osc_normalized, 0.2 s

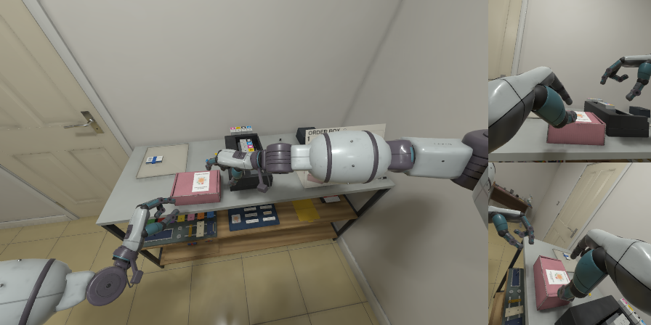R 560 91 226, 18 43 -88, 35 81 47, 54, tips 22 7 154, 21 108 155, 9 54 93. L 459 264 159, 71 -54 -45, -67 -33 -67, 8, tips 22 -38 153, 23 -78 155, 9 -54 93. Base. Head 0 45. Camera 148 -1 700, 71 0 -70, 0 -100 0

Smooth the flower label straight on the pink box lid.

[0.000, 0.000, 0.000, 0.000, 0.000, 0.000, 0.10, 0.000, 0.000, 0.000, 0.000, 0.000, 0.000, 0.000, 0.000, 0.000, -0.007, -0.001, -0.002, 0.000, 0.000, 0.000, 0.87, 0.000, 0.000, 0.000, 0.000, 0.000, 0.000, 0.000, 0.000, 0.000, 0.000, 0.000, 0.000, 0.000, 0.000]
